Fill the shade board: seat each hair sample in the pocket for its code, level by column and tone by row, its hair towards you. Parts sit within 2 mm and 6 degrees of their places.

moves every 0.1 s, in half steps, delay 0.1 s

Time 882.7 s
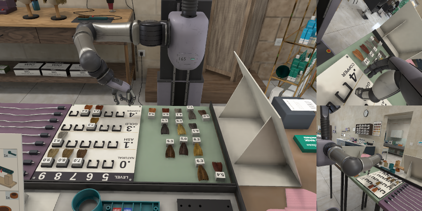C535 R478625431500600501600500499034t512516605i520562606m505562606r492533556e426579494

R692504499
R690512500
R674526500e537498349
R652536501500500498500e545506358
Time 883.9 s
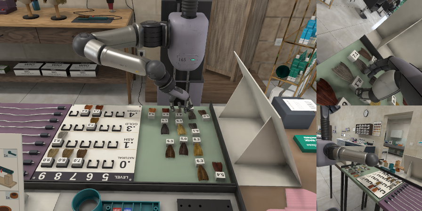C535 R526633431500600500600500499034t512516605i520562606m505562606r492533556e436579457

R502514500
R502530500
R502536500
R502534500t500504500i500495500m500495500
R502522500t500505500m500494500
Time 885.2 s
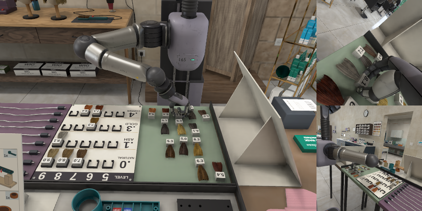C535 R526640431500600500600500499023t513520604i520556605m505556605r492534553e436581457

R502488502r500500498
R500476502t500506499r500500498
R498454498
R492438497
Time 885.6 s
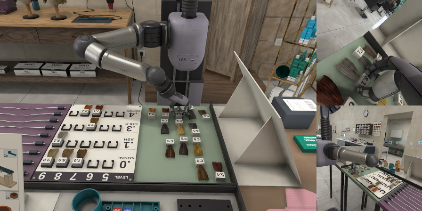C535 R526638431500600500600500499023t513521604i520556605m505556605r492534551e436580457

R474430487i499497500r500501499
R451432479
R414450462
R384466448
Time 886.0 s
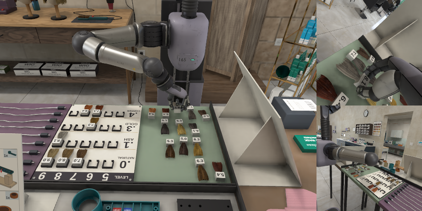C535 R521628429500600500600500499023t513521604i520556605m505556605r492535550e433576463

R356482437
R341492431
R334496428
R330498427
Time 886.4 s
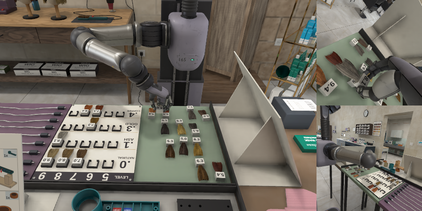C535 R500625419500600500600500499023t513521604i520556605m505556605r492535550e429577473

R330498427
R328500427500502502500
R328500427
R328500427
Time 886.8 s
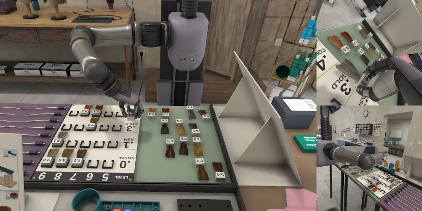C535 R474625408500600500600500499023t513521604i520556605m505556605r492535550e428577475

R330504427500500502500
R334510428
R349522434
R369532442
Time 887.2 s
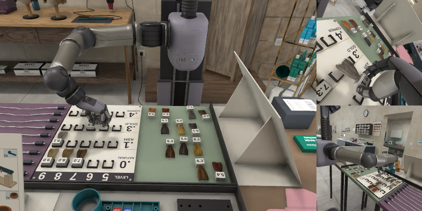C535 R448626397501600501600499499023t513521604i520556605m505556605r492535550e432576465

R403534457
R433532471
R463522483
hold
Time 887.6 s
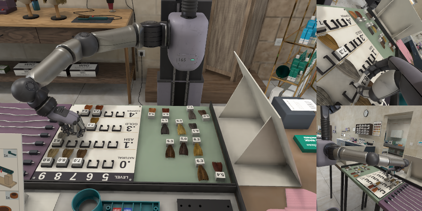C535 R432631390501600501600499499023t513521604i520556605m505556605r492535550e438578453

hold
hold
hold
hold
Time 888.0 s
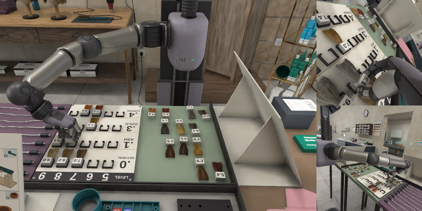C535 R431632389500600501600500499023t513521604i520556605m505556605r492535550e439579452

R502508502504500501500
R502518502506500499500
R502524502
R502524502
R502518502
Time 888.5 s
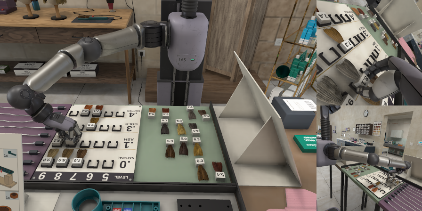C535 R431635389500600503600500499023t513521604i520556605m505556605r492535550e441580450

R502512502t500505499i500498499m500498499
R502508502t500502500i500499500m500499500
Rt500499500i500501500m500501500
R502502502t500498500i500502500m500502500
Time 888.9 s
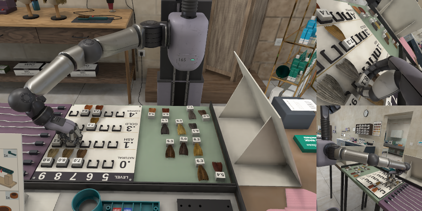C535 R431637389500600503600500499024t513520604i520556606m505556605r492535550e441581449

Rt500497500i500504500m500504500
Rt500496500i500505500m500504500
Rt500498500i500505500m500505500r500500502
Rr500499503
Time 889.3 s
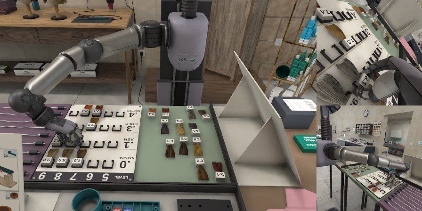C535 R431637389500600503600500499032t512516604i520561605m505561605r492535550e441581449

Rr500499504
hold
Rr500500502
hold
R503498504r500500501
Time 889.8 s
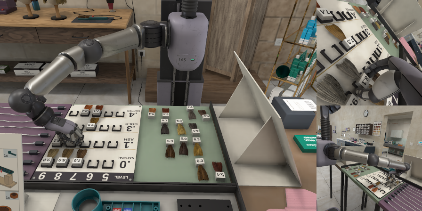C535 R431637389500600503600500499034t512516604i520563605m505563605r492534555e441581449

hold
hold
hold
hold
R502486502
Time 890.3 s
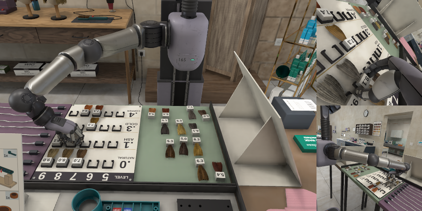C535 R431637390500600503600500499034t512516604i520563605m505563605r492534555e441581450

R504474501500498500500i500499500m500499500
R512456502500492502500t500505499i500497499m500497499r500500499
R527442504500482502500t501500500i500499500m500499500r500500501
R555438506500462502500t500504500i500498500m500498500r500500499
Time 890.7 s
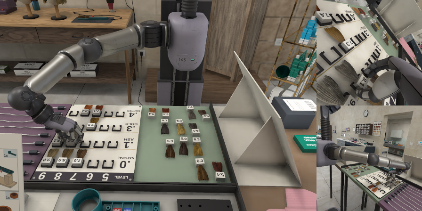C535 R432634390500600503600500501030t513518604i520561605m505561605r492534555e440579451

R586442508498444502500t500499500i500500501m500500501r500500501
R624458509498422502500t500499500
R655476511497406505500
R676488514497398505500e524486470
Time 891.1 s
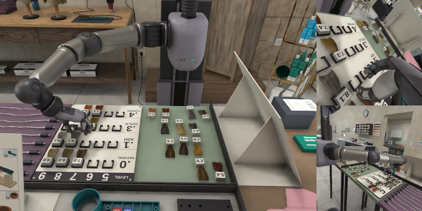C535 R444626390498600502596501530030t513518604i520561606m505561606r492534556e440574450

R688494516497396505500i500500499e535492461
R692496518496400503500m500500499
R694498517494406501500
R694498517494414501500
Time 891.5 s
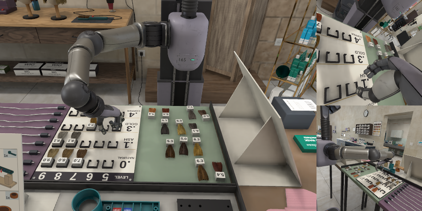C535 R472625392495600498567505574031t513518604i520561605m505561605r492534556e447573443

R692500518494422499500
R692504518494430499500e595496430
R688512518494440499500e604502433
R674526516496450499500e605514441
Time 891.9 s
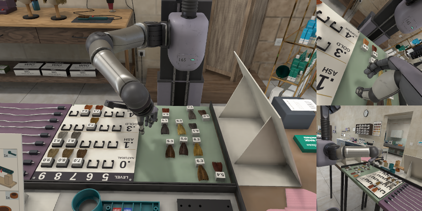C535 R501625394497600493531507595031t513518604i520561605m505561605r492534556e460571433

R650538515496462499500
R615542510496474499500
R580538509498484498500
R545524506498490498500
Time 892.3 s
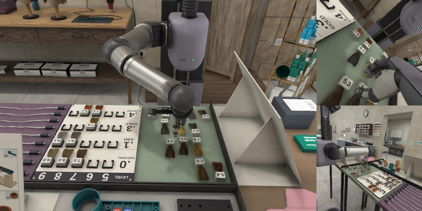C535 R523631396498600491511509599031t513517604i520561605m505561605r492534556e474574426

hold
R508504503
R502500502500500500500
R502500502
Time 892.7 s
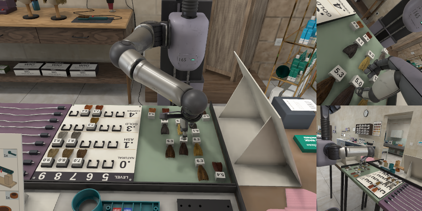C535 R527633396499600490508510599031t513518604i520561605m505561605r492534556e476574426

hold
R502502502
R500512502
R500526502
R500532500
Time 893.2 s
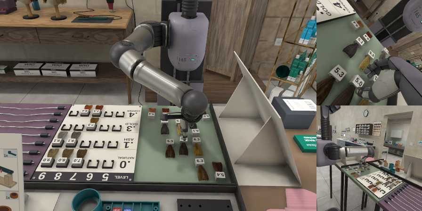C535 R527635396499600491508509599031t513517604i520561605m505561605r492534556e476575425

R502532500t500503500i500497500m500497500
R502522502t500504500i500496500m500496500
R502514502m500496500
Rt500503500i500496500m500496500
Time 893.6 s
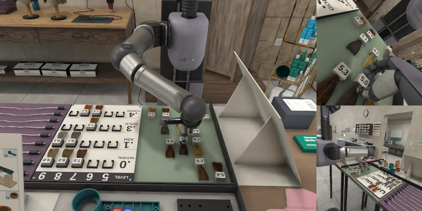C535 R527639396499600491508509599024t513521604i520558605m505558605r492534556e476577425

Rt500503500i500496500m500496500
Rm500496500
Rt500503500i500496500m500501500
Rt500502500i500499500m500499500r500500499
Rt500505499m500498499r500500498
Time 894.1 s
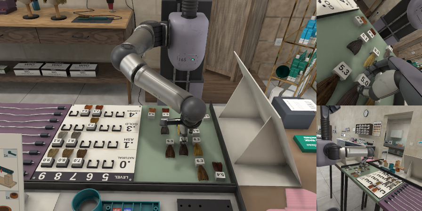C535 R527639396499600490508510599020t513522604i520555605m505555605r492534555e477577425

R500498502r500500497
R500488502t500506499i499497499m500497499
R500476502r500500498
R502454502500502500500r500500498
R503438504500506500500r500500498e492476503
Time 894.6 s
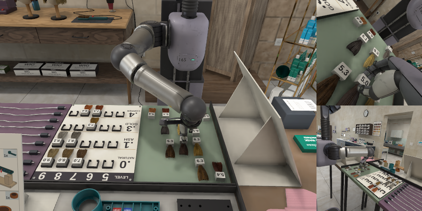C535 R527637396499600490508510599019t513523604i519554605m505554605r492534552e476575425

R505432505500520500500r500501498e485474506
R505436507500536500500e475478510
R507454509500558500500
R509472507500578500500
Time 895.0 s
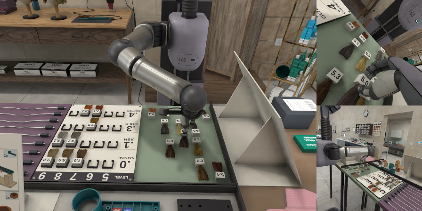C535 R528628397498600490519510598019t513523604i519554605m505554605r492535550e473572427

R508486497500594500500
R504494487500606500500
R497496476500610500500e443498528
R489498467502614500500
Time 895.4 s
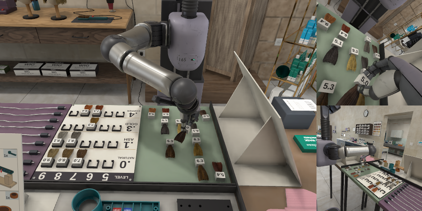C535 R528626396494599492562510578019t513523604i519554605m505554605r492535550e465570430

R480498456502614500500
R468498448500614500500
R455498440500614500500
R442498435500614500500e453482537
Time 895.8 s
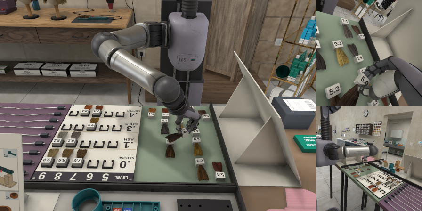C535 R525626389490599497595511529019t513523604i519554605m505554605r492535550e457569435

R428498433500614500500e453484539
R416498431500614500500
R400496433500614500500
R388498437500614500500
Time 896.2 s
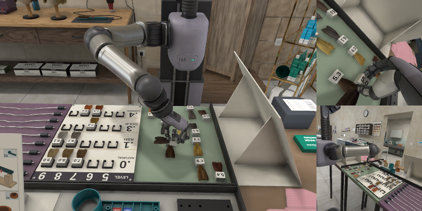C535 R514626379490599504595511470019t513523604i519554605m505554605r492535550e451566441

R373496443498614500500e462474546
R362498451498614500500e464482543
R351500460498614500500
R347506471500612500500
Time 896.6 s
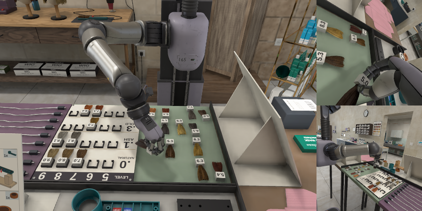C535 R494626371493599509562511422019t513523604i519554605m505554605r492535550e445562447

R354516482500602498500
R370526492500588500500
R399528498498566500500
R430526502500546500500
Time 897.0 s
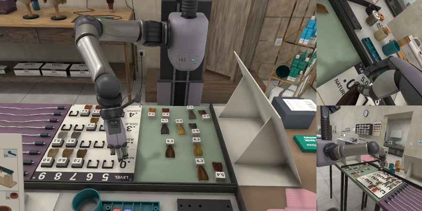C535 R473629368499599511514511402019t513523604i519554605m505554605r492535550e442561452

R460516504500528500500
R482508502
hold
hold
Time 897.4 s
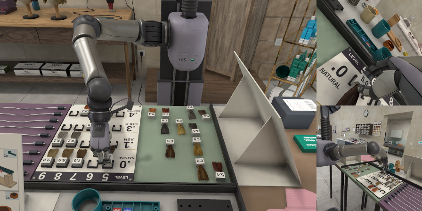C535 R466631368501599511499511401019t513523604i519554605m505554605r492535550e441561453

hold
hold
R502508502
R502518502
R500524502
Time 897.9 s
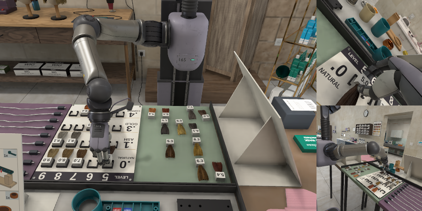C535 R466632368501599511498511401019t513523604i519554605m505554605r492535550e441561453

R500524502
R502518502
R502514502t500504499i500498500m500498500e498512498
R502508502t500501500i500499500m500499500
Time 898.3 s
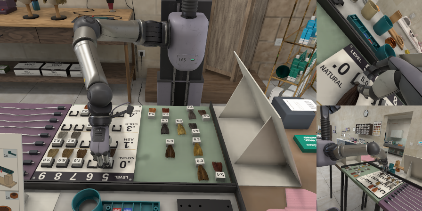C535 R466636368501599511498511401019t513523604i519555605m505555605r492535550e441562452

R502504502t500499500i500501500m500501500
Rt500498500i500502500m500502500
R502500502t500497500i500504500m500504500
Rt500496500i500505500m500504500
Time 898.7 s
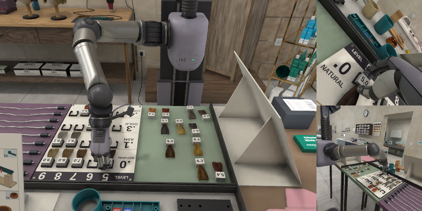C535 R466637368501599511498511401023t513521604i520557605m506557605r492535550e441563452

Rm500504500r500500502
Rr500499503
Rr500499504
hold
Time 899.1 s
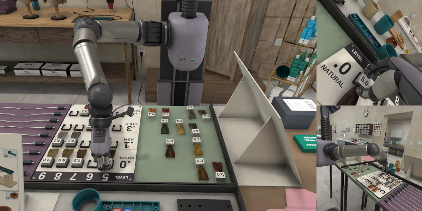C535 R466637368501599511498511401030t512518605i520560605m506561605r492534553e441563452

R502490502r500500502
R504478501498498500500t500498500i500502500m500502500
R511462507498492500500r500500501
R524448513498482500500
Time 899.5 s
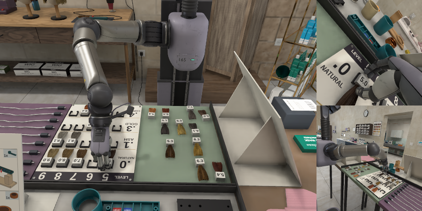C535 R466635368501599511499511401033t512516605i520562605m506562605r492534555e441563453

R548444528498466500500
R573448542496448501500
R598462565496428501500
R615478583494412499500
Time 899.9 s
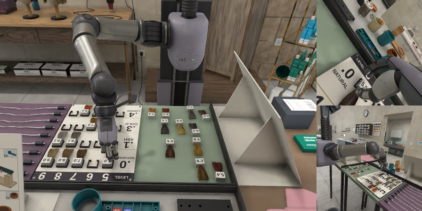C535 R475627373498600509522509403034t512516604i520562605m506563605r492534555e439561457

R621490602494402497500e476522532
R623494614494398497500e476526532
R616498625495396495500
R609498632495394495500
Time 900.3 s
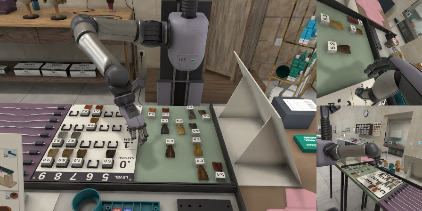C535 R492626389496600504567506426034t512516604i520562605m506563605r492534555e435564461

R598504640495394493500
R586510641497396492500
R569524632499404492500
R553534616499416494500
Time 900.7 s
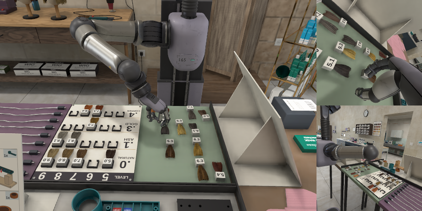C535 R506627409498600500596502471034t512516604i520562605m506563605r492534555e433567464

R537538590499436496500
R525534563501456496500
R515524536502474498500
hold
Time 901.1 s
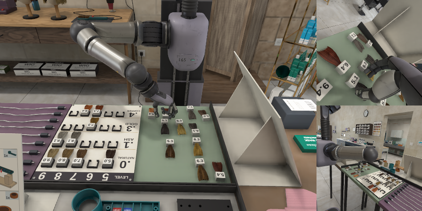C535 R511632421500600500600500499034t512516604i520562605m506563605r492534555e433569464

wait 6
R500500500
hold
hold
R502500500
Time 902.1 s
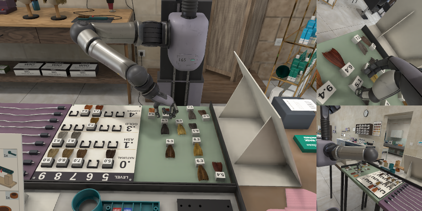C535 R511633421500600500600500502034t512516604i520562605m506563605r492534555e433569464

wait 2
R502514500
R502530502
R502536502
R502532500t500505500i500496500m500495500
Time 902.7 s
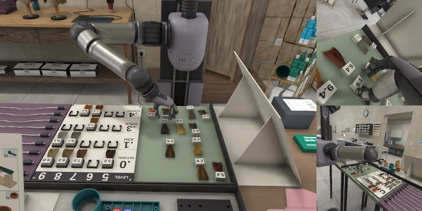C535 R511636421500600500600500502034t512516604i520562605m506563605r492534555e433570463

R502522500t500506500i500495500
R502514500i500495500m500495500
Rt500505500i500495500m500494500
R502502502t500499500i500495500m500494500
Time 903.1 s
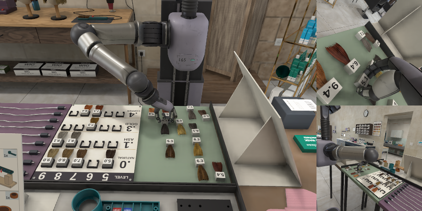C535 R511639421500600500600500502024t512521605i520558605m506558606r492534555e434571462

Rt500502499i500499499m500499499
Rt501507498i500499499m500499498r500500498
hold
Ri500498500m499498500r500500497
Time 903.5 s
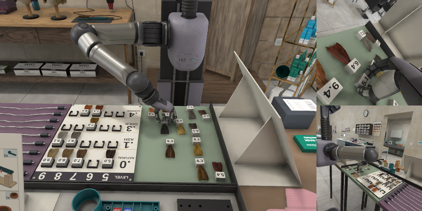C535 R511640421500600500600500502023t513522604i520557605m506557605r492534554e434571462

R502498500m499497500
R502488500r500500498
R502476500m500497499r500500498
R502456500500502500500
R502440498500506500500e489494522
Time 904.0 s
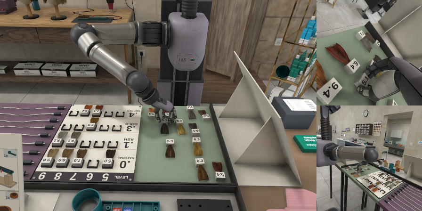C535 R511638421500600500600500502023t513522604i520557605m505557606r492534551e434570462

R498434488500518500500i499497499r500501499
R495438477500534500500
R488456459500554500500
R482472446500574500500
